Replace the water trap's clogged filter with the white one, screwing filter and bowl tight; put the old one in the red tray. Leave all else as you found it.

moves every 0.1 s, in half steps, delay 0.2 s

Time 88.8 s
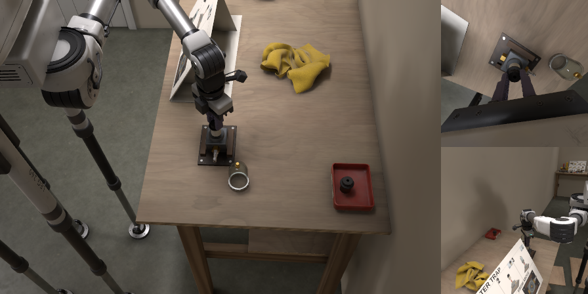C555 R477744440500600500546500411024e424664509

R499500499499612501500
R499500499497612500500
R499500499497602500500
R499500499499564501500
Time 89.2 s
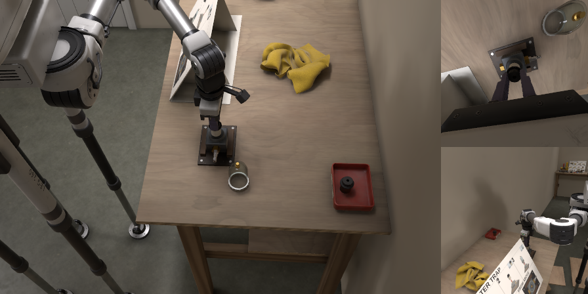C555 R477744440500600501465501406024e424665509

R500500500500524500500
hold
hold
R500500500499500501515
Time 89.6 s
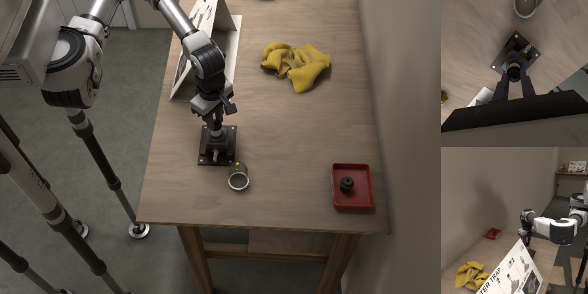C555 R477744440500600500432501427024e424665510

hold
hold
hold
hold
